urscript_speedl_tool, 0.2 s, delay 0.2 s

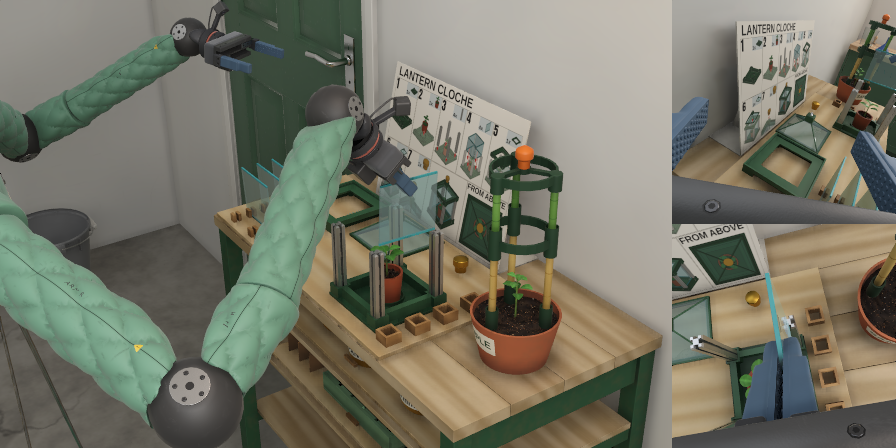R 90 706 1449, 54 77 34, 52 0 -85, 2. L -187 681 2054, 84 12 -54, -54 -2 -84, 110. Base. Camera 970, -2 47 88, 100 4 0

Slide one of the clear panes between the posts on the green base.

speedl(in_tool([-0.014, 0.001, 0.014, 0.00, 0.00, 0.00]), a=5) # right
rq_move(254) # right
speedl(in_tool([0.000, -0.001, -0.001, 0.00, 0.00, 0.00]), a=5) # left
rq_move(0) # left
set_base([0.000, 0.000, 0.00])
